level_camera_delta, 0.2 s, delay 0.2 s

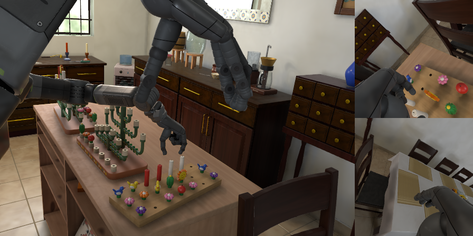R 23 103 378, 0 100 0, 98 0 17, 96, tips 15 -12 123, 21 106 124, 4 106 125, -13 107 122, -28 104 102. L 24 487 1007, -1 100 0, -96 -1 -28, 26, tips 15 -18 124, 15 -76 125, 6 -44 74, -10 -41 66, -21 -39 60. Base. Camera 637, 3 34 94, 100 -8 0

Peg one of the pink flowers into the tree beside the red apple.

R500500500500500500500 L571536464500503500499t500500500i500500500m500500500r500500500l500500500 B500500500
